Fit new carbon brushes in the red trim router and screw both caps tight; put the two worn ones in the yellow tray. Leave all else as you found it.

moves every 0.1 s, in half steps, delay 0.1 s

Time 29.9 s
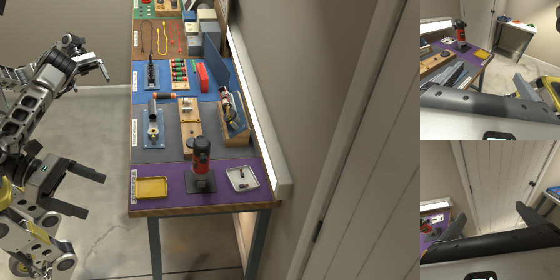C544 R442682389594531483489479403110e406655468 L399735561547531417412506452110e316761602

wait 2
L506500502503498497500
L512500508507496492500
L521500513512492486500
L530500518517488483500e499492507
L537498524522486477500e498488511
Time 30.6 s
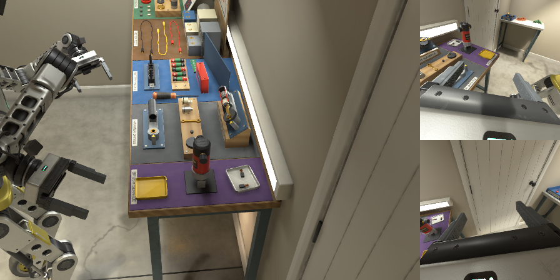C544 R442682389594531483489479403110e406655468 L403735563553532422415515449110e316761602

L541496532529484472500e498488511
L547492540536482467500e498488511
L550486546541480461500e500484513
L552478553548478457500e500484513
L551468560556478453500e500482513
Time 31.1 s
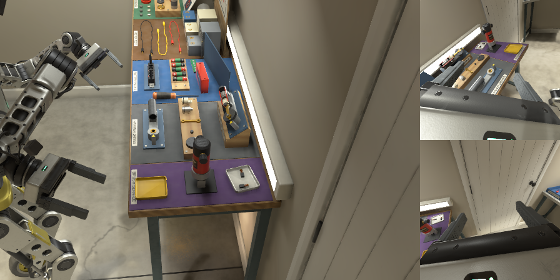C544 R442682389594531483489479403110e406655468 L415732573575534443435555448110e316757605

L549456563564478450500e498480514
L545444565572478446500e500478516
L537430564581478446500e498476517
L526414559588478444500e497474516
L515402550596478440500e494474516
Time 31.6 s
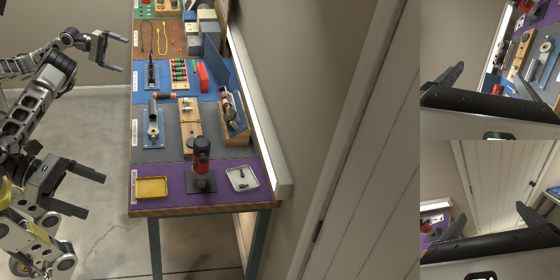C544 R442682389594531483489479403110e406655468 L427717590596516478482598494110e316751609

L503394537603478441500e494474516
L492388519610478442500e494474516
L479386500615476443500e493472515
L466390481618474443500e491472513
L457400461622474444500
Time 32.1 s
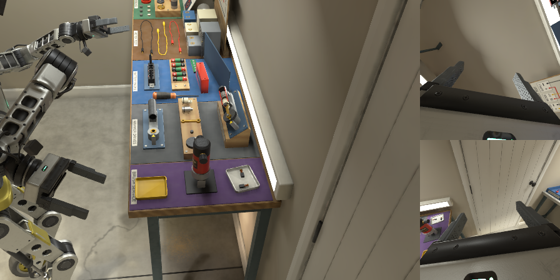C544 R442682389594531483489479403110e406655468 L425688595596472493522553582110e314744614

L452416443625474444500
L448436429626474445500
L448460419626472445500
L448484413626474445500
L452510411625478446500
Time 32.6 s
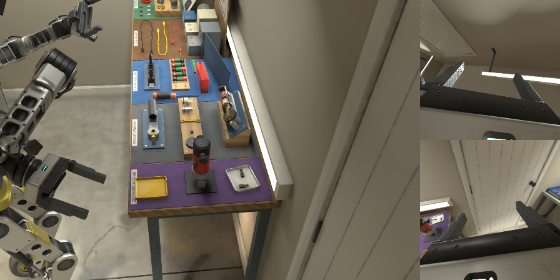C544 R442682389594531483489479403110e406655468 L412670578577448463496437578110e311736618

L458534419624480448500
L466554429621484451500e484478507
L473570442617488456500
L480584462613490460500
L484592481611494463500
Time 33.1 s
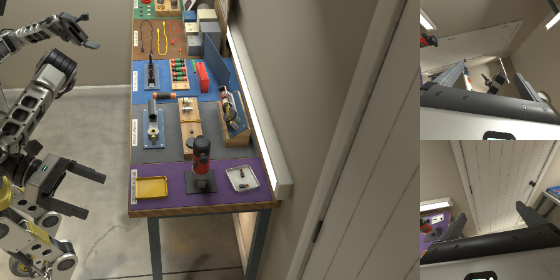C544 R442682389594531483489479403110e406655468 L402683559567479428450416478110e305729620

L489596498604496468500
L493594515599498474500
L492588530594500480500e483488501
L493580542587502485500
L494570550580502490500
